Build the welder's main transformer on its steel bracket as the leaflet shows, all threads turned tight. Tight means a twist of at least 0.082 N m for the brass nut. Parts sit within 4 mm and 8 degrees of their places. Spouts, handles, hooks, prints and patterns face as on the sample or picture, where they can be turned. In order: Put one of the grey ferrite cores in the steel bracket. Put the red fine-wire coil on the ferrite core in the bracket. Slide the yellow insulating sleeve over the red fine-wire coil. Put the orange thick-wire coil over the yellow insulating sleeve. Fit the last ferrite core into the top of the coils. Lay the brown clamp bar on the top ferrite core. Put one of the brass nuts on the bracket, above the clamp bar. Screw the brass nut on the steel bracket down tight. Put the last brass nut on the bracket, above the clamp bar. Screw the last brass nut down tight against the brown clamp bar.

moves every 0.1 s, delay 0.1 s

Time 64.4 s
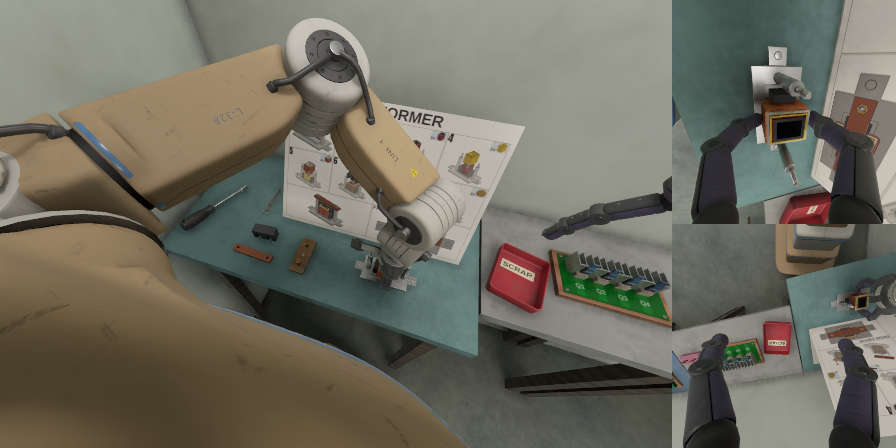C555 R586567287500600500416500554126t500426646i500574647e600486234 L530636318506596527523473593050t500534646i500467647e494534324 E534555

hold
Li500498500
L499498499
L499493499
L499485500
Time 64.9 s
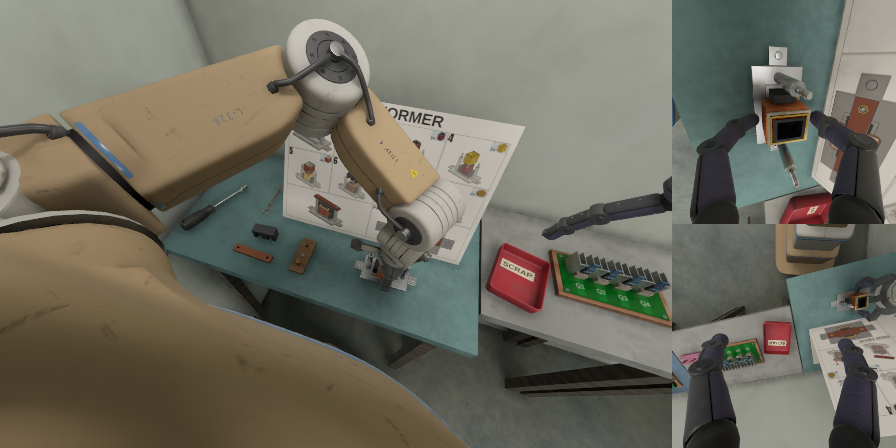C555 R586567287500600500416500554126t500426646i500574647e600486234 L530636318506596527523473593059t500538646i500463647e494534324 E534555

L498472500e497477501
L498462500t500494500i500506500
L496460500t500499500i500502500
L491466502499499501500t500493499i500510498
L481479506498499501500t500495500i500505500
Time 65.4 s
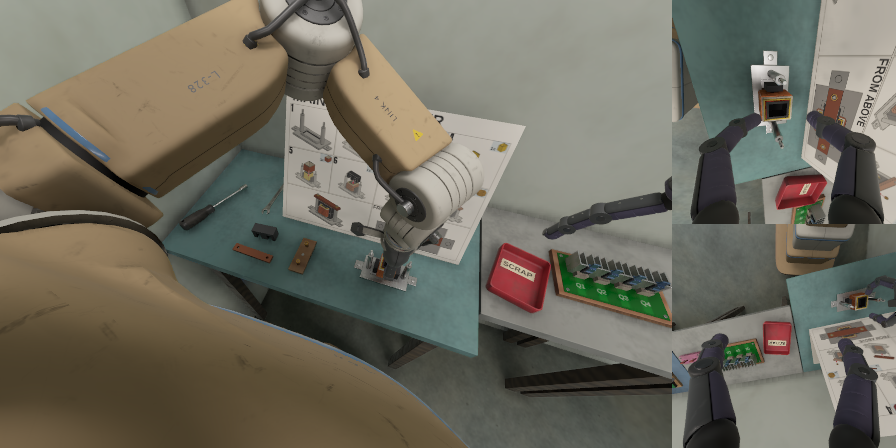C555 R586566287500600500416500554126t500426646i500574647e600486233 L530621318507596527522472593053t500536646i500465647e492523325 E534555

L470492511497500501500i500505500
L458501515496501501500t500496501i500503501
L451506518495500501500t500499500i500501500
L447508518495500502500t500493499i500510498
L446508519495500502500t500499500i500501500e446503524
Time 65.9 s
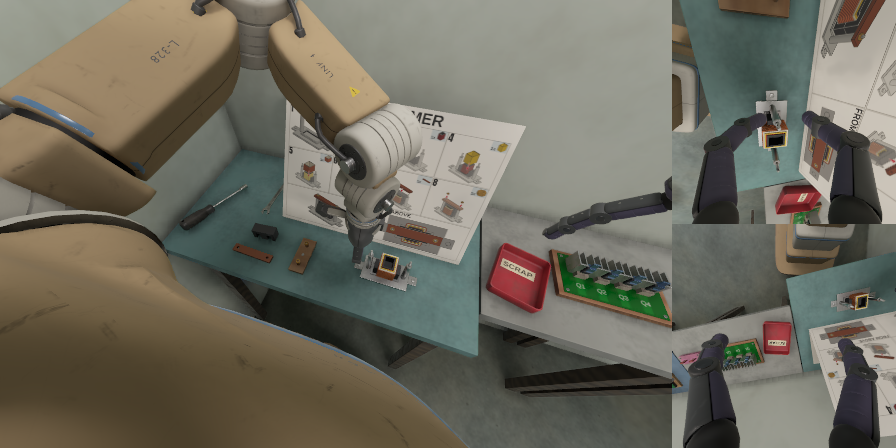C555 R586566287500600500416500554126t500426646i500574647e600486233 L511619325505598520523479595041t500529646i500472646e476519335 E534555

L447507518495500502500t500494499i500509499e444503519
L448507518495500502500t500501500i500498501e441505515
L447507518495500502500i500498501e435512511
L448507518495500501500t500502501e434516504
L448508518495500501500e431519498
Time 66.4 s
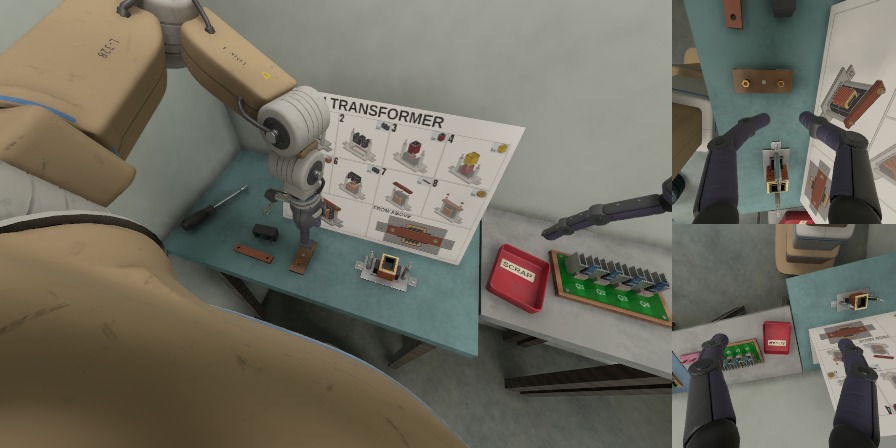C555 R586567287500600500416500554126t500426646i500574647e600486233 L484624334503599511524489597035t500526645i500475646e446523344 E534555

L447507518495500502500e435519492
L449506518496500502500
L452506517496500502500
L461506513497500501500
L471504509498500501500e475510488
